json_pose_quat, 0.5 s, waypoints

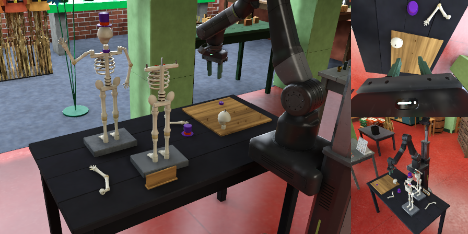R 556 -9 273, 3 -11 -99, 97 25 0, 46. Base. Camera -641 1021 814, 74 -51 -44, -55 -83 3
{"arm": {"position": [0.556, -0.009, 0.273], "rotation": [0.045, 0.612, 0.789, -0.036], "gripper": 0.046}, "base": [0.000, 0.000, 0.000]}

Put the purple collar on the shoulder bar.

{"base": [0.001, -0.073, -0.002]}
